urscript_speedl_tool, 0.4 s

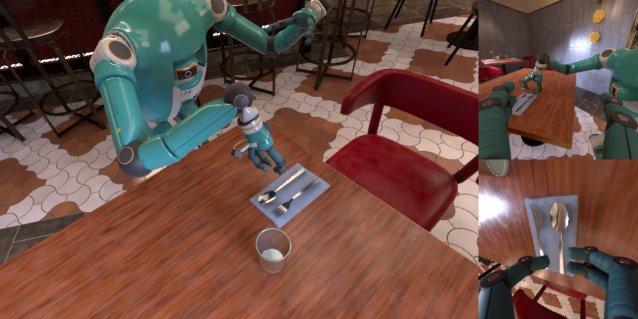R 56 578 484, 35 91 -21, -59 39 71, 23, tips 0 -20 130, 12 19 130, -12 19 130. L 134 368 882, -61 7 -79, -79 1 61, 126, tips 0 75 145, 12 -74 147, -12 -74 147. Camera 659, -5 74 67, 100 7 0

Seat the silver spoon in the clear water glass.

speedl(in_tool([0.001, 0.001, 0.019, -0.13, 0.02, 0.01]), a=5) # right
rq_move(208) # right
set_thumb([0.000, 0.000, 0.000]) # right
set_index([0.000, 0.000, 0.000]) # right
set_middle([0.000, 0.000, 0.000]) # right
speedl(in_tool([0.000, 0.000, 0.000, 0.00, 0.00, 0.00]), a=5) # left
rq_move(0) # left
set_thumb([0.000, 0.000, 0.000]) # left
set_index([0.000, 0.000, 0.000]) # left
set_middle([0.000, 0.000, 0.000]) # left
